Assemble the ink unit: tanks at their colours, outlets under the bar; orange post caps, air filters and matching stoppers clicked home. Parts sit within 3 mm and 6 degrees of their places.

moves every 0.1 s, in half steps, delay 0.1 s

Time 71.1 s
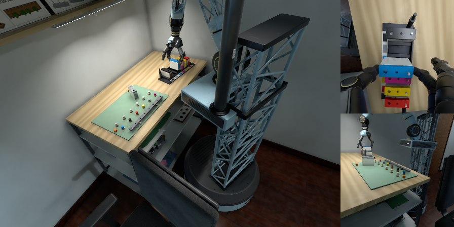C545 R493668567490599487424501565078t500446676i530595676m500547678r470595676e524510508

hold
hold
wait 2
R498504502500500502500
R497508504501500504500
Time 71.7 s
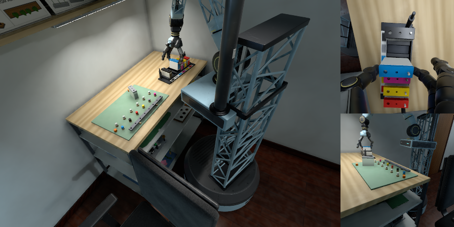C545 R492668568489599488424500565078t500446676i530595676m500547678r470595676e524510508

R497512506
R495512503
R496510501500500502500
R500508502
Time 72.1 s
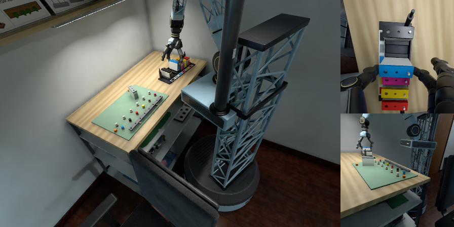C545 R491671569488599488424498565078t500446676i530595676m500547678r470595676e524511510

R505504505
R505504505502500498500
R500508500507500495500
R493512493512500490500
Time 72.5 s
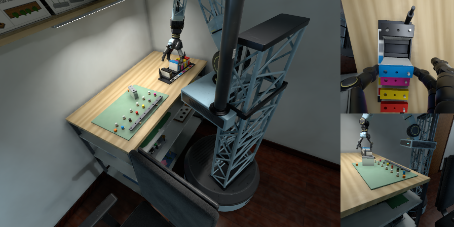C545 R492672569487599488424498565078t500446676i530595676m500547678r470595676e524512512

R492516488515500486500
R490516488515500486500
R494512489512500490500
R495508493509500494500
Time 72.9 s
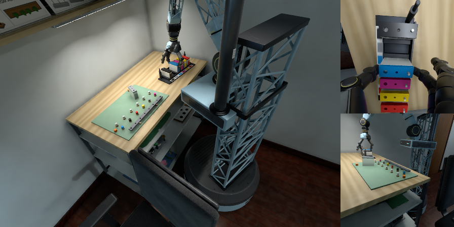C545 R491675568495600497424498565078t500446676i530595676m500547678r470595676e517512507

hold
R498500498502500498500
hold
hold
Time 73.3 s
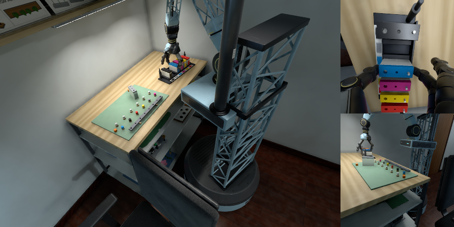C545 R490677567498600501424498565078t500446676i530595676m500547678r470595676e514512504

R500502500t500523497m500466492
Rt500508500m500488499
R500502500t500499500m500500501
Rm500501500
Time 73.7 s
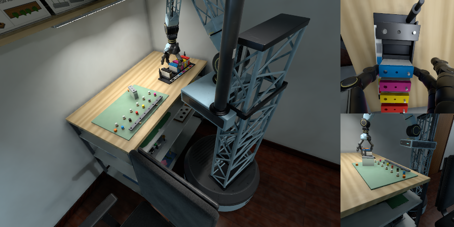C545 R490677567498600501424498565079t500445676i530595676m500547678r470595676e513512504

Rt500499500
Rm500500499
Rt500497501m500502500
Rt500496501m500503500
R500498500t500497500m500502500
R500486500500504500500t500497500i500508496m500502500r500508496
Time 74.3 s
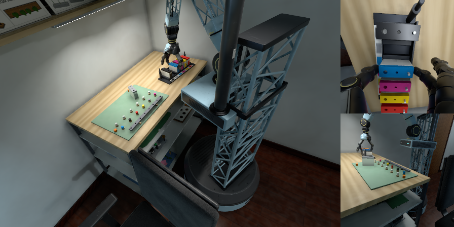C545 R490677567498600501424498565086t500441676i530595676m500551678r470595676e513512504

R497474495500508500500t500496500i500517491m500505500r500517491
R478468478500512500500t500495500i500517490m500508500r500520488
R455468457498512498500i500516489r500516489e477484447
R432478439498510498500i500514489r500514490e466488441
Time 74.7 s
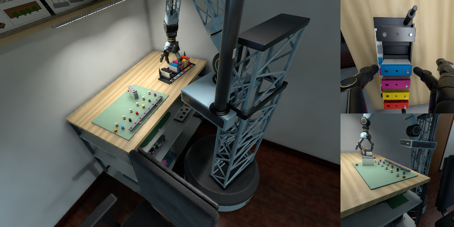C545 R488673565498600502428497569094t500437677i530609669m500555678r470609669e514510500

R422488427500508498500t500499499i500511491r500510492e466492443
R420492425500506500500t500501499r500507494e467496445
R418490424500504500500t500502499i500504497
R418492424498504500500t500502500r500502498
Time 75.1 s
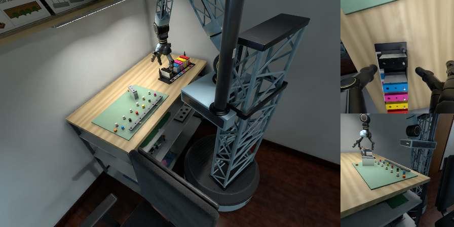C545 R473669551499600501433498574101t500435676i530622659m500559678r470622659e507508488

R418494424498506500500t500503500i500502499
R420494425498506500500t500502500
R418492424500506500500
R418492424500506500500
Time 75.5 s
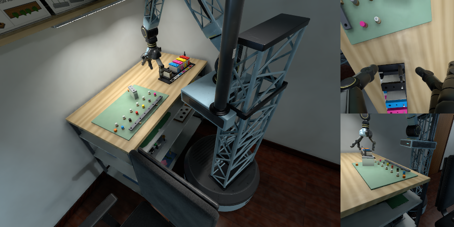C545 R456668535500600501436499577099t500437676i530625656m500559678r470624657e500508477

R418492424
R420492425498504500500
R420492425498506500500
R418494424498506500500e468514452
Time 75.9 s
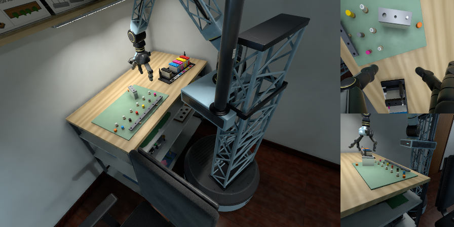C545 R438666519500600501439499579098t500438676i530625657m500559678r470624657e494509467

R420496427500506502500
R430504435500504502500
R444514447500504500500
R461520467
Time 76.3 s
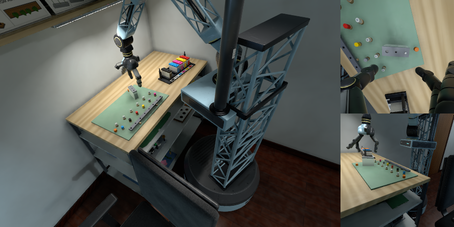C545 R422665504500600501442500582098t500438676i530625657m500559678r470624657e488513458

R477522480
R492516490
R498510498
R500506500
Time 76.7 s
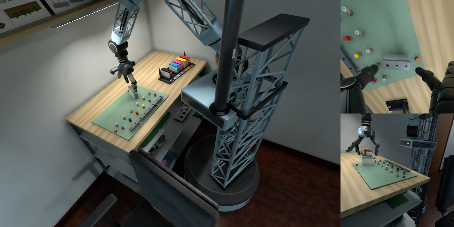C545 R416669499501600501443500582098t500438676i530625657m500559678r470624657e483516455

hold
hold
hold
hold
R502506500
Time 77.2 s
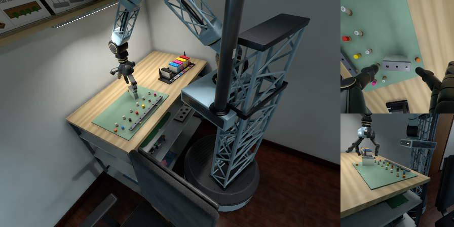C545 R416670499500600500443500582098t500438676i530625657m500559678r470624657e483516456

R502514500
R502526500
R500532500t500501500m500499500
R500528500t500505500m500495500
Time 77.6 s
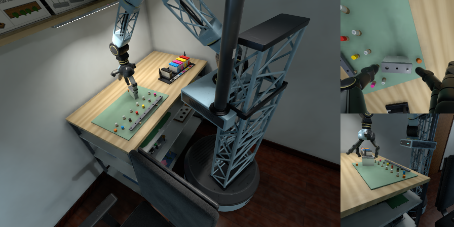C545 R416674499501600500443500582098t500438676i530625657m500559678r470624657e481518456

R500518500t500508500m500492500
R502510500t500511500m500490500
Rt500505500i500499501m500491500r500499502
Rt500495500i500499500m500499500r500501500
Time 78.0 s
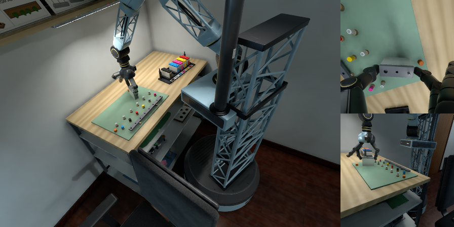C545 R417678499501600500443500582083t500445676i530625657m500551678r470624657e479520457

Rt500499500m500494499
Rt500512500i500497502m500478497r500495504
Rt500524497i500496503m500462491r500493506
R500496498t500527497i500495504m500461490r500491507
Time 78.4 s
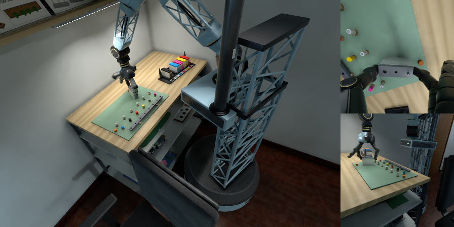C545 R416678499501600500443500582080t500444676i530618663m500547678r470621661e479520458

R500486498500496502500t500527496i500495504r500493505
R502472502500492502500t500522497i500496503m500468493r500495504
R514450513500486500500t500518498i500497502m500473495r500498501
R528434525498480500500t500515499i500497502m500477496
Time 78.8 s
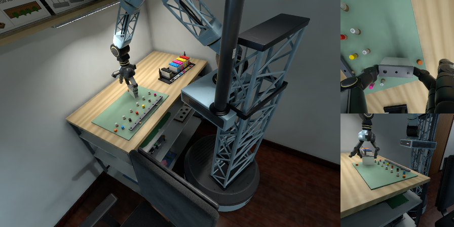C545 R417674499500600500440500580078t500445676i530611669m500547678r470608671e481518458

R549438543497484504500t500513499m500479497r500501499
R570454563495490503500t500512499i500498501m500481497e559462535
R581468571495494503500m500482497
R581472571495496503500t500511500i500498501r500504497
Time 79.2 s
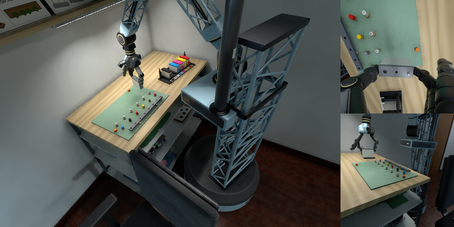C545 R428663509498600498432500573079t500445676i530607671m500547678r470604673e492510463

R583474572495496503500i500497502m500482498
R582474574495496503500i500496502
R583474572495496503500t500513499m500481497
R581474571495496503500t500514499m500480497
